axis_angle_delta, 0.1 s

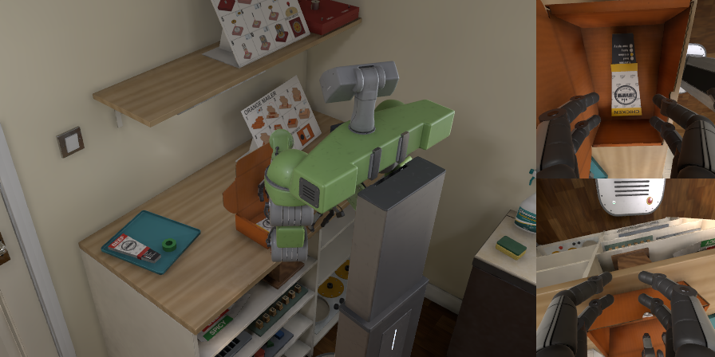R 298 -144 76, 25 12 -96, 2 99 13, 36, tips 19 -26 146, 18 26 147, -18 26 147, -18 -26 147. L 457 -93 104, -1 14 -99, -100 -3 0, 74, tips 18 45 146, 18 -45 146, -18 -45 147, -18 45 147. Base. Camera -715 990 1357, 60 -54 -58, -67 -74 0

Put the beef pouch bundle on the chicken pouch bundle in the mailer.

right position: 0.0 0.0 0.0; gripper: 3.5; thumb: 0.0 0.0 0.0; index: 0.0 0.1 0.0; middle: 0.0 0.0 0.0; ring: 0.0 0.0 0.0
left position: -0.6 5.3 0.4; rotation: 0.11 -0.07 -0.99 4.0; gripper: 7.4; thumb: 0.0 0.1 0.0; index: 0.0 0.0 0.0; middle: 0.0 0.0 0.0; ring: 0.0 0.0 0.0
base: 0.0 0.0 0.0
